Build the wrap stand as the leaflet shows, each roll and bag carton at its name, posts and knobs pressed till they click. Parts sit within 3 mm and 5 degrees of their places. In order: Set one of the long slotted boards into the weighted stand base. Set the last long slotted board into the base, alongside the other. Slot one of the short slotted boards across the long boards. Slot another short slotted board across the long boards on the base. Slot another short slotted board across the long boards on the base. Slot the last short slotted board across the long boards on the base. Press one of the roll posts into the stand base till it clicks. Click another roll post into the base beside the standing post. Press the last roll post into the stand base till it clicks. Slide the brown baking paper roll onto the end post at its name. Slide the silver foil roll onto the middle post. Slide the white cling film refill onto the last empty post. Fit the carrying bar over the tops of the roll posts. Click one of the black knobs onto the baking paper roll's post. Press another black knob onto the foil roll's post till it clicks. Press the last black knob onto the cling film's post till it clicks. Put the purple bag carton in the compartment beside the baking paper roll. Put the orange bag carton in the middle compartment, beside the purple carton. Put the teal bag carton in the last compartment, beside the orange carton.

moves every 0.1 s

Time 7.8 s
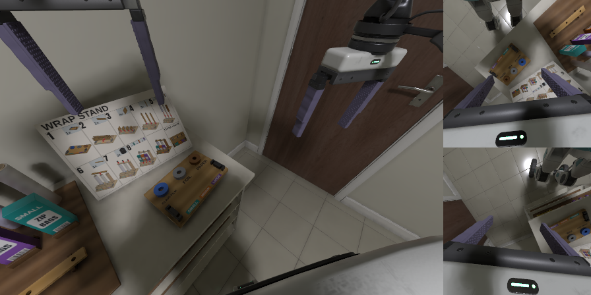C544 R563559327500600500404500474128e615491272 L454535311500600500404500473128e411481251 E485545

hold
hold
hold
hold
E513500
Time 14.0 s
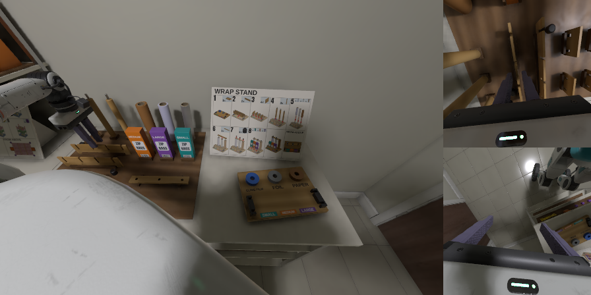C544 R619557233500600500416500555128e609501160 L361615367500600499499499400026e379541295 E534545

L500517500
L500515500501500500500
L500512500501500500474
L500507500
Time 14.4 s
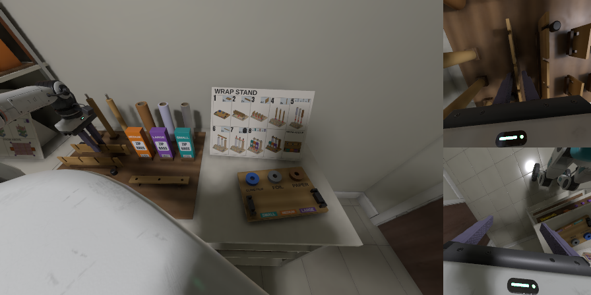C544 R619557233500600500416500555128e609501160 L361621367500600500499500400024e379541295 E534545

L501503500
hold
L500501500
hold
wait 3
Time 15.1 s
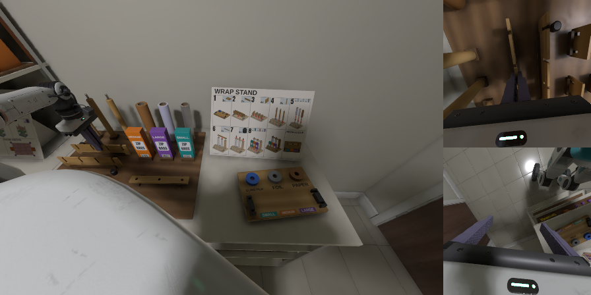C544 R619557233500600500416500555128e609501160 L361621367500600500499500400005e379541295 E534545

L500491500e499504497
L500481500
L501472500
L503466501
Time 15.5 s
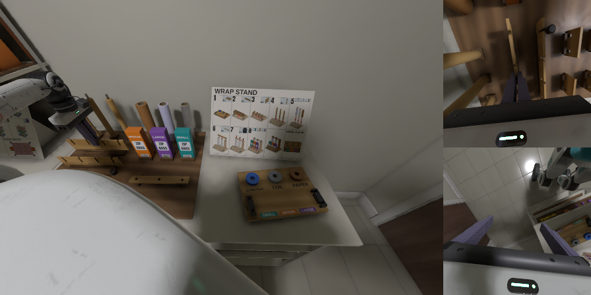C544 R619557233500600500416500555128e609501160 L362612367500600501499501400005e379541294 E534545

L508460504
L514455506501500500500
L518452507
L519452508
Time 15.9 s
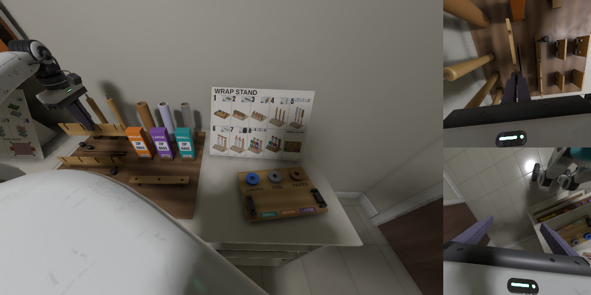C544 R619557233500600500416500555128e609501160 L368591370500600502499502400005e379540295 E534545

L522453510500499500500
L525456511501499501500
L530468511
L535482511502500500500
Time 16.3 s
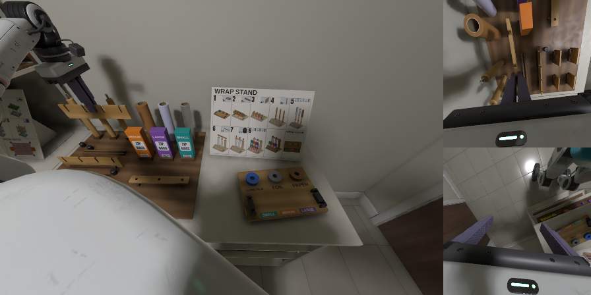C544 R619557233500600500416500555128e609501160 L380575375499600503500503400005e383536302 E534545

L543493505503499500500
L549499497
L552501490502499499500
L553501486503499499500
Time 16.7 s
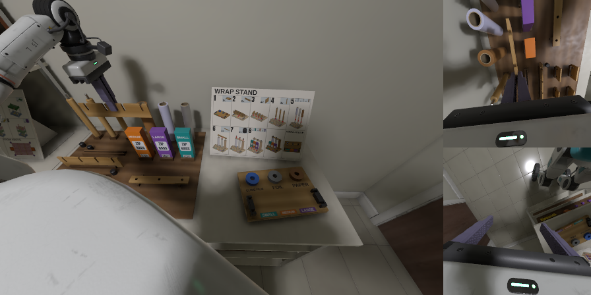C544 R619557233500600500416500555128e609501160 L401574373498600508502508400005e383536302 E534545

L552501484503499499500
L552500484502499499500
L553500484502499499500
L553501484502499499500
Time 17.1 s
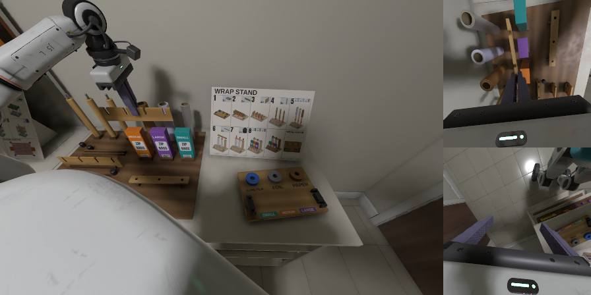C544 R619557233500600500416500555128e609501160 L424574367498599512503512401005e384536302 E534545

L552501484502499499500
L552501484502499499500
L552501484502500500500e515491517
Re500498499 L552500484502500500500e518488519
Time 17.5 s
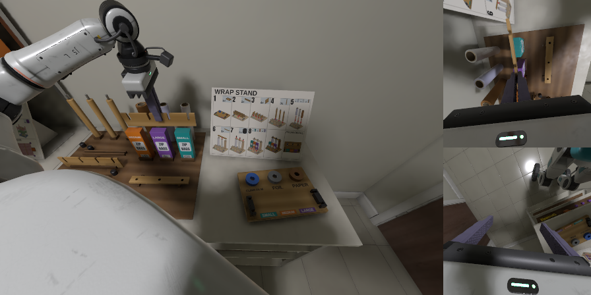C544 R619557233500600500416500555128e609502160 L447576360497599516504516401005e389534309 E534545

L552500484502499499500e522487521
L551500485502499499500e525488522
L551501485502499500500e529486523
L552503484503499500500e535487524
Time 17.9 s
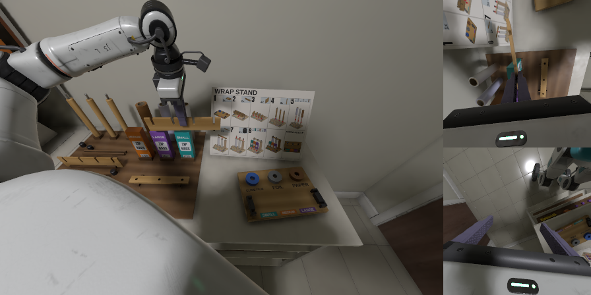C544 R619557233500600500416500555128e609501160 L470575353496598519506520402005e400527319 E534545

L551506484503499500500e538489523
L550510484502499500500e540490521
L550512485502499499500
L550514486503499499500
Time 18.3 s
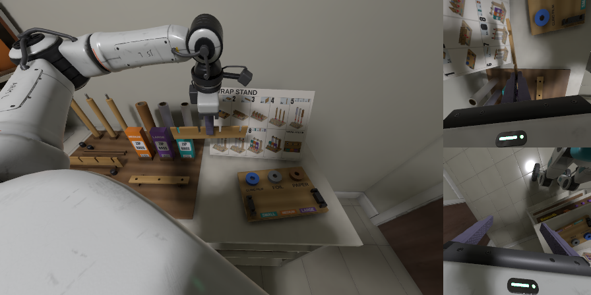C544 R619557233500600500416500555128e609501160 L492579347496597523508524403005e418523329 E534545

L549515486
L549516485502500500500
L549515485503499500500
L549515484503499500500
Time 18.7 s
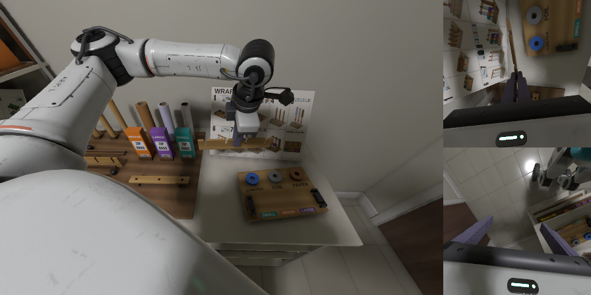C544 R619557233500600500416500555128e609501160 L514586341494596527509527404005e441522335 E534545

L548515483503500500500e552500500
L547516480502500499500e551502496
L544516475502499499500e551504492
L541516470502499500500
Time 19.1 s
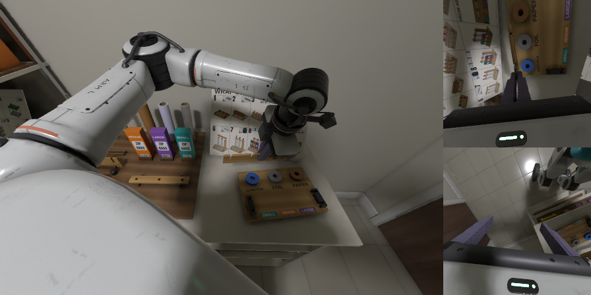C544 R619557233500600500416500555128e609501160 L534594331493595530510531405005e464523333 E534545

L538515466502500500500
L536515465502500499500
L534515466502500499500
L530516468502500500500
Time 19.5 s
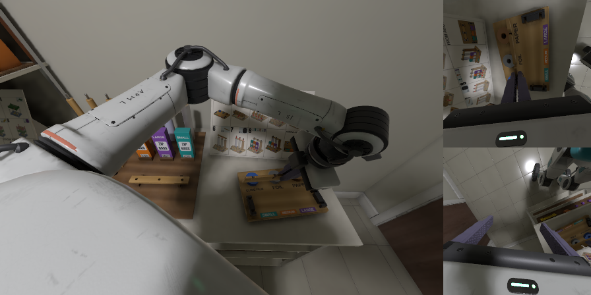C544 R619557233500600500416500555128e609501160 L548600318493594533510533406005e485527326 E534545

L520518478
L510520489
L504520496
L501517499
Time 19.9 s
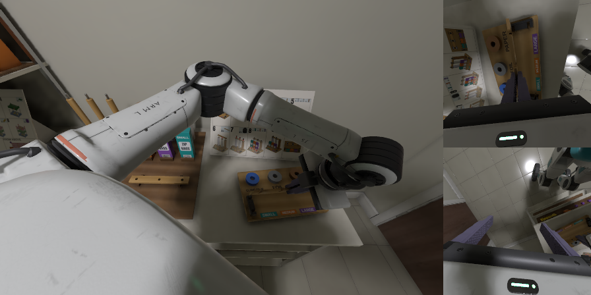C544 R619557233500600500416500555128e609501160 L555609311493594534510534407005e493532322 E534545

L500509500
L500503500
hold
hold
L499502500
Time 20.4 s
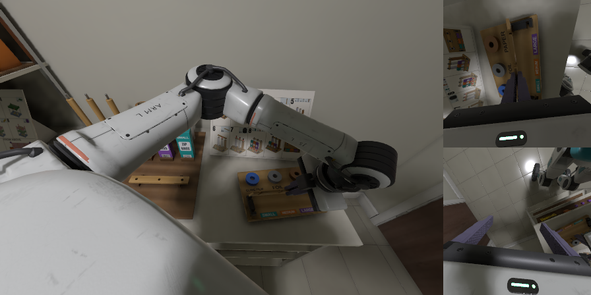C544 R619557233500600500416500555128e609501160 L555611311493594534510534407005e493533322 E534545

L498505500500499500500
L499505500
L500504500
L501503499500501501500
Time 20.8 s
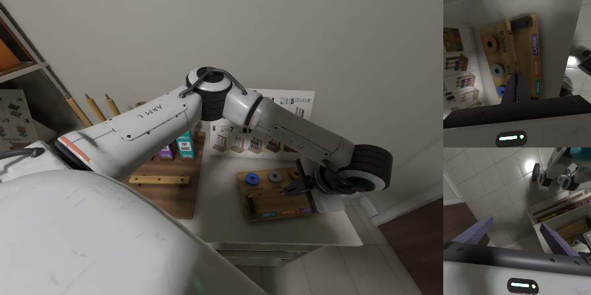C544 R619557233500600500416500555128e609501160 L554613311494594534511534407005e493534322 E534545

L502503499500502501500
L503502499
L503501499
L502502499500500499500
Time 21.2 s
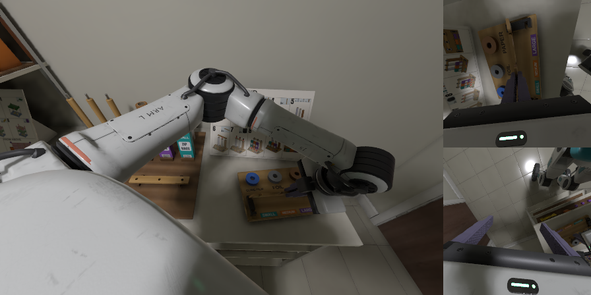C544 R619557233500600500416500555128e609501160 L555613311493594534510535407005e494534321 E534545

L502504499500500498500
R501500500 L501503499499500498500
L501502499497499499500
L500502501492499499500
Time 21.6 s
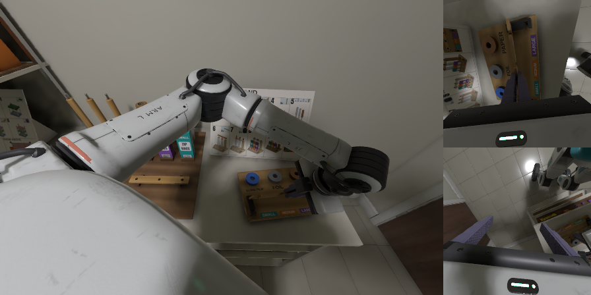C544 R620557233500600500416500555128e609501160 L555614311495595532512532406005e493535322 E534545

L500503502486500498500
L499505504483500497500
L499506504483500498500
L499507504485500499500
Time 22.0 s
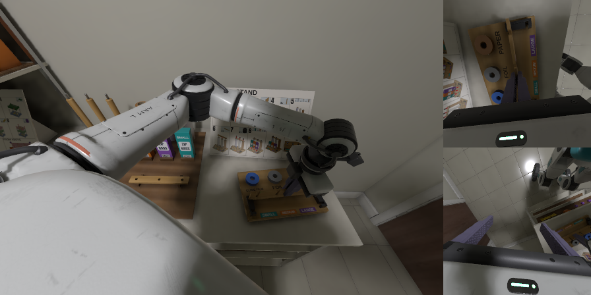C544 R620557233500600500416500555128e609501160 L554616313498600508512508401005e484539327 E534545

L500506503489500499500
L500504502494500499500
L500503501
L500502500
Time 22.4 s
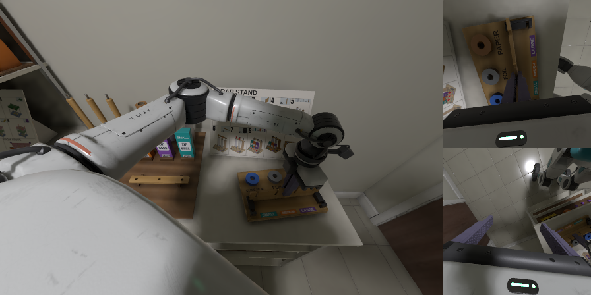C544 R620556233500600500416500555128e609501160 L555617314500600500512500401005e482542329 E534545

hold
hold
L499502500500500500517
hold
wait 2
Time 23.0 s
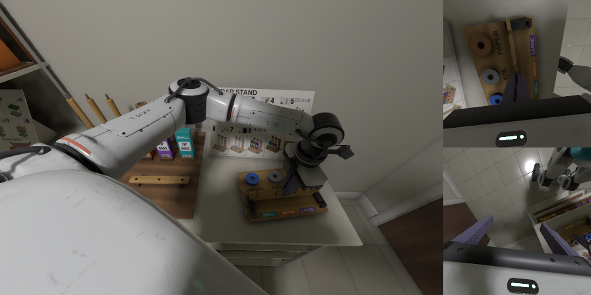C544 R620557233500600500416500555128e609501160 L554617314500600500512500401005e481542329 E534545

hold
hold
L500495500
L500485500
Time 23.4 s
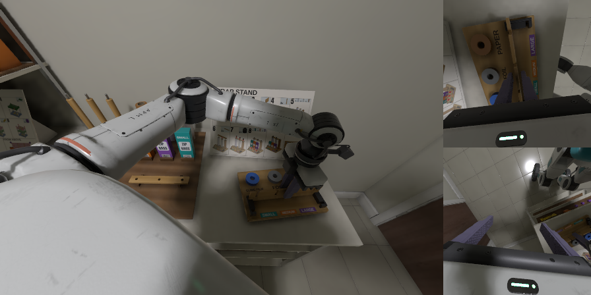C544 R620557233500600500416500555128e609501160 L554617314500600500512500401022e481542329 E534545

L496477501
L488474503
L476479505500500500504
L461488508500501500500
